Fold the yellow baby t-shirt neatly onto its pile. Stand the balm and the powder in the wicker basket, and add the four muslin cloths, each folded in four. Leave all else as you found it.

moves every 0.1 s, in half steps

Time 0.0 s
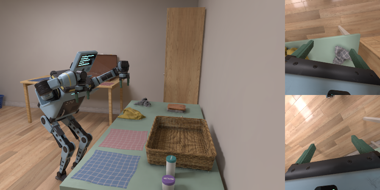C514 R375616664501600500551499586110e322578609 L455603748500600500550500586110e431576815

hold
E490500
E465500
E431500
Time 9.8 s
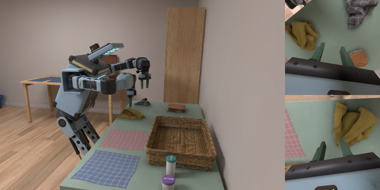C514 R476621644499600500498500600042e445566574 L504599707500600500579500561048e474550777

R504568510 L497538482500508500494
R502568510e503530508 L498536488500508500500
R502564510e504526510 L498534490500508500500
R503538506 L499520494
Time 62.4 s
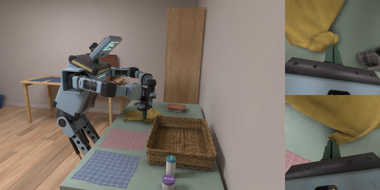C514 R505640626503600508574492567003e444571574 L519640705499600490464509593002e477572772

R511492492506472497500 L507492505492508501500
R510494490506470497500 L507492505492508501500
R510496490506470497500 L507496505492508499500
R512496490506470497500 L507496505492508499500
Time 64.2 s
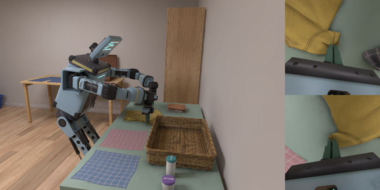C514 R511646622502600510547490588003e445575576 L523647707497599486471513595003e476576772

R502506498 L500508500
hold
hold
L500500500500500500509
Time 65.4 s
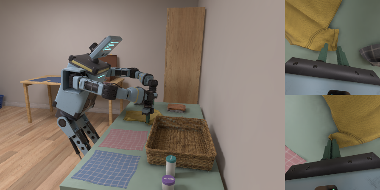C514 R511646622502600509547492588003e446575576 L523640708498599486471512595027e476573774

L493456505499514496500
L488460502497526492500
L484464501497532492500
L480464499497534492500e493478519
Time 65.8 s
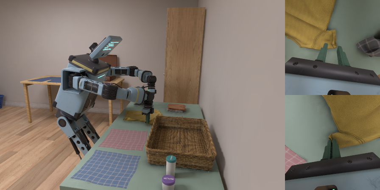C514 R511646622502600509547492588003e446575576 L520632709500599485490515598030e475570778

Re502492502 L473466498497532492500
L469468497496532490504
L465468496496532490500
L459470495497534492500
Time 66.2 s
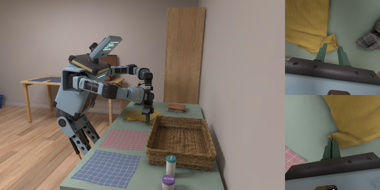C514 R511646622502600509547492588003e446574576 L513625708503598482515518597034e473566783

R500500500 L454470494497534492500
L452472490496532490500
L447474489496532490500
L447478489497530492503
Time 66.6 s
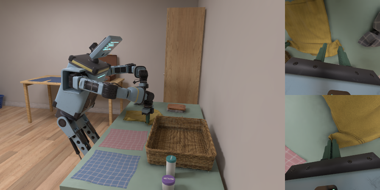C514 R511646622502600509547492588003e446574576 L502619706505598478540518590034e470564788

L466488494499518496500
hold
hold
hold
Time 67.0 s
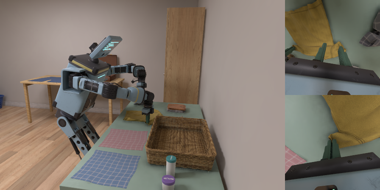C514 R511646622502600509547492588003e446574576 L499618705505597478544517588037e469563789

hold
hold
L478500465502496502500e515490471
L456500431505490503500e529486444
L445502416507488503500e534488427
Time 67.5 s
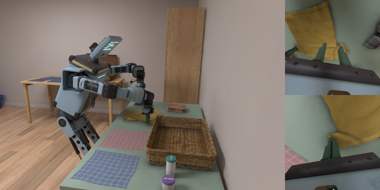C514 R511646622502600508547492588003e446574577 L495618698505598480541517590037e473562783

L448506420507488503500e531492422
L453506425507488503500e527490420
L455506429505486503497
L456508431505486503500
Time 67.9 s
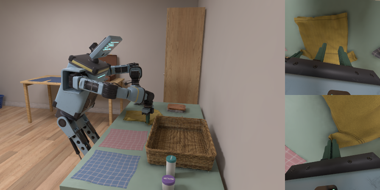C514 R511646622502600508547492588003e446574577 L484619681504599485532513594035e479560766

L458510432507488503500
L461512436507488503500
L463512439507488503500
L467514441505488503500
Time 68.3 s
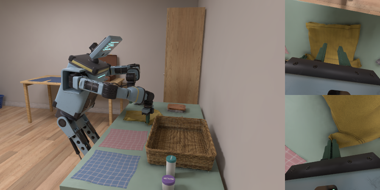C514 R511646622502600508547492588003e446574577 L476621667503599490522509597034e481561749

L470516442505488503500e498502429
L472516446507488503500
L475516448507488503500
L477520451505488503500
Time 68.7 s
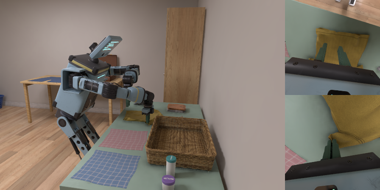C514 R511646622502600509547492588003e446574577 L470625655501600495513504599034e480562733

L480520453504488501500
L484520454506488501500
L486522456505488503500
L489532459502492502500
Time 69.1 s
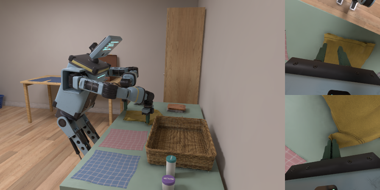C514 R511646622502600509547492588003e446574577 L467629645500600499504501600034e477565721

L494542463e485520458
L494554465e485526462
L493556469e486530468
L495538483
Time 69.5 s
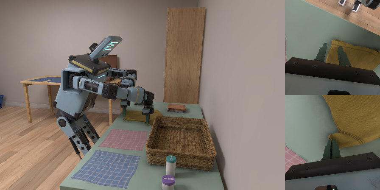C514 R511647622501600508547492588003e446574576 L465640638500600500503500600034e474571713

L499512494
hold
hold
L502506502
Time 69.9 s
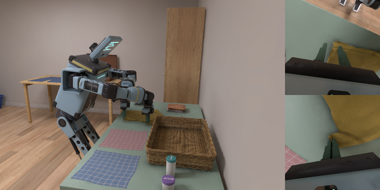C514 R511646622502600509547492588003e446574576 L465642637500600500503500600034e473572712

L505514503
L505518503
L503518504
L502516502
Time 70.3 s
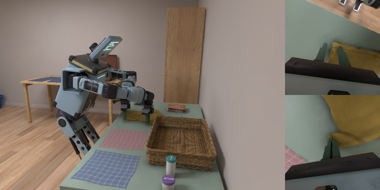C514 R511646622502600509547492588003e446574576 L466645638500600500503500600034e474574712

L502514500
L500512500
L500512500
L500508500
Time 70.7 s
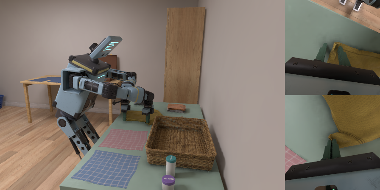C514 R511646622502600509547492588003e446574576 L466648638500600500503500600034e473576712

hold
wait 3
L500502500
L500504500
L500506500
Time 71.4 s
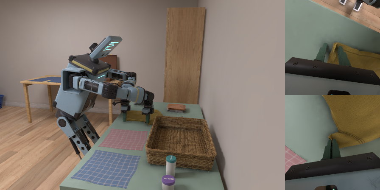C514 R511646622502600509547492588003e446574576 L466649638500600500503500600034e473576712

L500506500
L500508500
L500508500500500500488
hold
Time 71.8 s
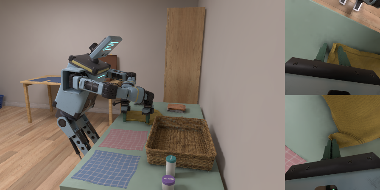C514 R511646622502600508547492588003e446574576 L466649638500600500503500600027e473577712

hold
L500506498
L500506498498500500489
hold
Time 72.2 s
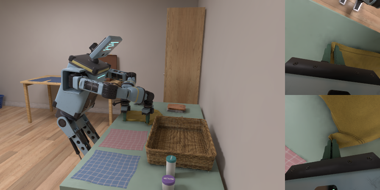C514 R511646622502600509547492588003e446574576 L466649638500600500503500600012e473577712

L500504500500500500497
hold
L500506500500500500495
hold
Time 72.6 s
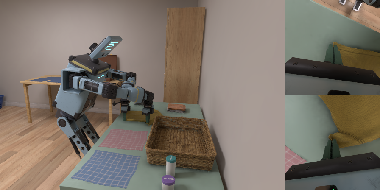C514 R511646622502600508547492588003e446574576 L466649638500600500503500600003e473577712

hold
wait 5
R501480506504498499500 L500494502
R500458514506494499500 L501484504
R501450518508492497500 L499478508
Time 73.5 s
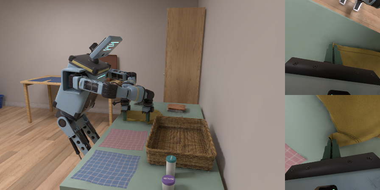C514 R511642623502599511546489588003e446572576 L466648638500600500503500600003e473576712

R499456520508492499500 L500478510
R502462522508492499500 L500482510
R502468526506490499500 L502484510498500500500
R500476526504488499500 L502486510494500499500
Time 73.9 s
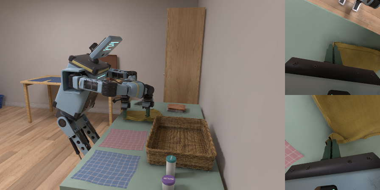C514 R511634628503599516539484591003e446570576 L466644640500600500503500600003e475574715

R501478530500488500500 L500486512490500500500
R502480534498486500500 L498488514487500498500
R502482536498486500500 L501488516487500498500
R501486538498486500500 L501490516487500498500
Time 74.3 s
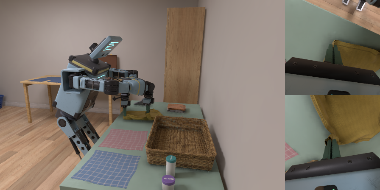C514 R511629635501599516530485594003e449568580 L466641643501600491503509600003e477572722

R501488540498486500500 L501492518487498498500
R501492540498486500500 L501494518487500498500e508492537
R503494540498486500500 L501496518487500498500
R502500538498486502500 L499498516486500498500
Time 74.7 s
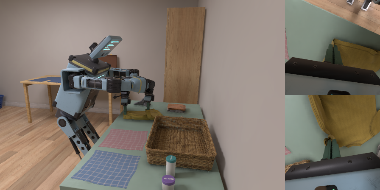C514 R512627644499599514520486597003e452567587 L466639647503598482503518598003e479571731

R501506538496486503500 L499502516484500499500
R501506540494486501500 L501500516484500499500
R501508540494486501500 L499502518484500499500
R501512538496486501500 L499504516483500497500
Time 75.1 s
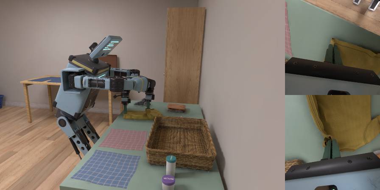C514 R512628652496599511510490599003e456567595 L466640651505595470503530595003e481573740

R502516536496486503500 L501504516483500497500
R502516534494486503500 L500504514484500499500
R501518532494486501500 L500504512484500499500
R501522528496486501500 L500506512485500496500
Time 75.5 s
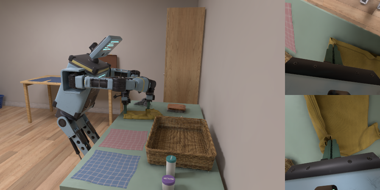C514 R512632660494600507500493600003e458569604 L466641654507591459504541591003e480577750

R500526526498486502500 L500510510487500496500e497512531
R500534522496488503500 L499514508489500498500
R501540520496488501500 L499518508489500498500
R501546518496488501500 L499520508489500498500
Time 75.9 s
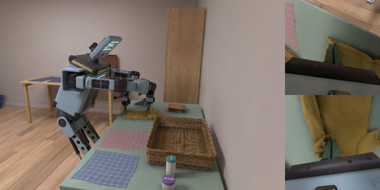C514 R512639665492600503490496599003e459573612 L466644656509587451505549587003e479581756

R501546516498488502500 L499520506489500498500
R500528510498492500500 L501512504
R500510502
R500500500 L500500500
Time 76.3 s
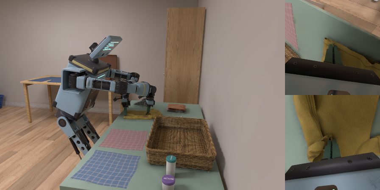C514 R512645667491600501485497599003e459576616 L466646657510584447506553585003e478584759

hold
R500500500500500500506 L500500500500500500510
R504500499 L500500500500500500505
R506500501500500500508
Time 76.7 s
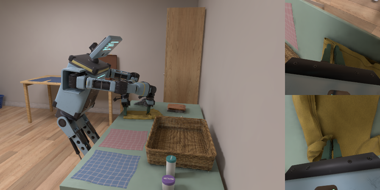C514 R512645667491600501485497599007e459576616 L466646657510584447506552585006e478584759

R505500503 L500500500500500500506
R505500503500500500507 L500498502500500500513
R505500503
R503498506 L501496504
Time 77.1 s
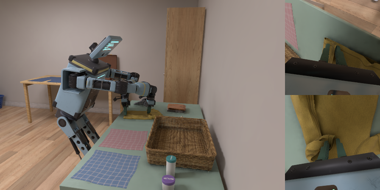C514 R513645668491600501485497599022e459577618 L466646657510584447506552585018e478584759

R501488508 L500490512
R503474508500500500504 L499482520500500500504
R503460508 L499474531
R501452506 L503470540500498502500e497470539
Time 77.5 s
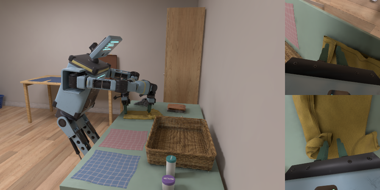C514 R514640669491600501485497599026e460574619 L466642661510584447506552585022e478582763

R497450494504504497500 L512466549507494505500
R494452479509510494503 L521460553516492509505
R489450457511512494500e490466417 L534454559520490511500
R482448442511512494500 L543450564520490511500
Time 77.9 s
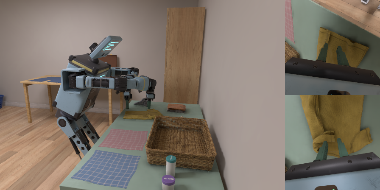C514 R513629665495600507490493599029e459568608 L470634673508589455498545589027e477571772

R478450431511512494500 L552452568520490511500
R475456427511512494503 L559456569520490513505
R474464429509512494500 L562466566520488513500
R473472436509512494500 L561476563518488511500e488474524
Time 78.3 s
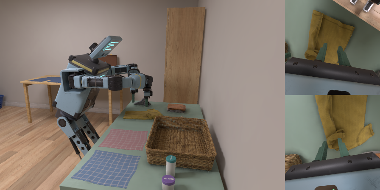C514 R508620650501599515498485599032e452563587 L482624687503595469487531594032e474563780

R470482444508510497500 L561490559517486507500e491480518
R463488452506506501500 L564498554515484506500e494488511
R454492459506504501500 L567504549513484506500e497498507
R447494462506506501500 L571504549513484504500e498496502
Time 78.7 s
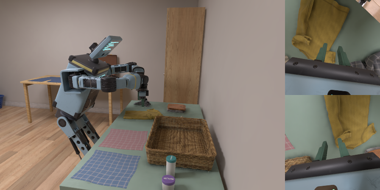C514 R500617639504598520504480598032e443562572 L495623699500598479475520595032e472560783

R439494464506506501500 L575506544513482504500
R431494467506506501500 L578506541513482502500
R426498470507506503500 L580512541513482504500
R429498476506504501500 L577510537513484504500
